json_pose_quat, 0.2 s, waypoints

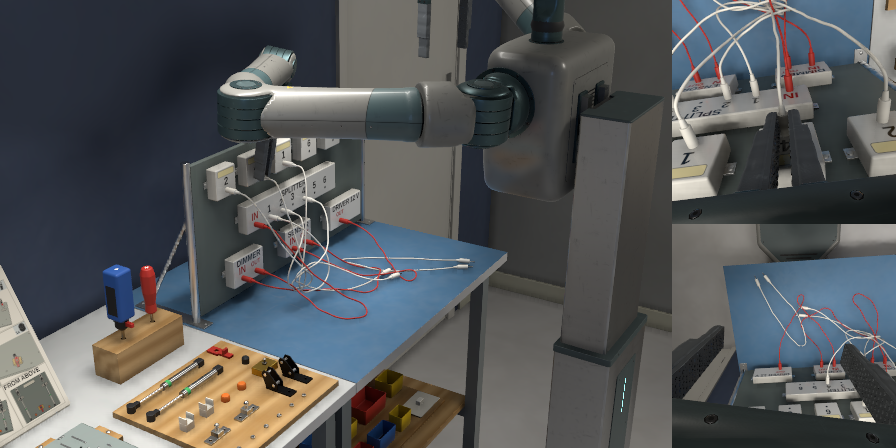R 342 -105 1467, 1 0 -100, 18 98 0, 128. L 619 219 1208, 20 1 -98, -3 100 0, 11. Base. Camera -656 1761 1909, 53 -76 -38, -82 -57 -1
{"right": {"position": [0.342, -0.105, 1.467], "rotation": [0.006, 0.090, 0.996, 0.001], "gripper": 0.128}, "left": {"position": [0.619, 0.219, 1.208], "rotation": [0.098, -0.017, 0.995, 0.003], "gripper": 0.011}, "base": [0.000, 0.000, 0.000]}

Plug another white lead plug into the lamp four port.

{"right": {"rotation": [0.007, 0.090, 0.996, 0.001]}, "left": {"position": [0.618, 0.219, 1.208], "gripper": 0.026}}
